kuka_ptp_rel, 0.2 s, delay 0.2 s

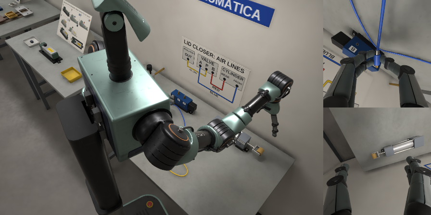R joints 48 -11 67 -8 -115 -85, 621 -145 301, 0 0 -100, 0 100 0, 126, tips 0 -75 146, 12 74 147, -12 74 147. L joints -23 16 112 -1 -56 -24, 423 342 94, 55 17 -81, -71 61 -35, 9, tips 0 14 145, 12 -13 146, -12 -13 146. Torso joints 930. Base. Camera -119 -566 1173, 33 60 -73, 88 -48 -1

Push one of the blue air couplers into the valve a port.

R: PTP_REL {A1 0.13, A2 0.12, A3 -0.33, A4 0.16, A5 0.16, A6 0.02}
L: PTP_REL {A1 5.01, A2 2.11, A3 -3.75, A4 6.06, A5 -7.05, A6 -15.71}
L: GRIP(0.0)
